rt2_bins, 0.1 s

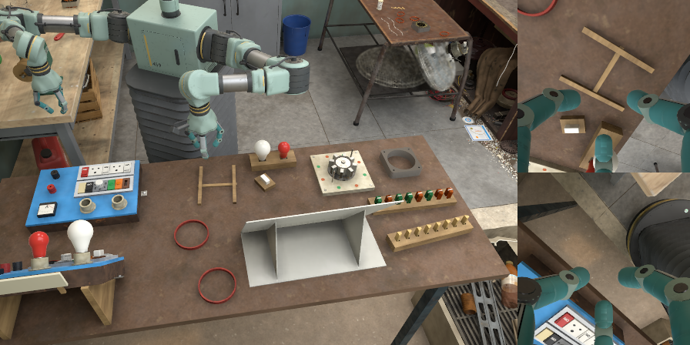R 392 -292 998, 0 0 -100, -74 67 0, 32, tips 0 -24 147, 21 12 146, -21 12 146. L 393 287 1006, -1 2 -100, -10 -99 -2, 50, tips 0 33 147, 29 -16 147, -28 -16 146. Base. Camera 1217 774 1903, -64 -24 -73, -36 93 1

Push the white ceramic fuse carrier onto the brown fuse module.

0 128 129 128 128 128 128 198 128 128 128 128 128 128 128 128 128 128 129 128 128 128 128 166 128 128 128 128 128 128 128 128 128 125 139 132
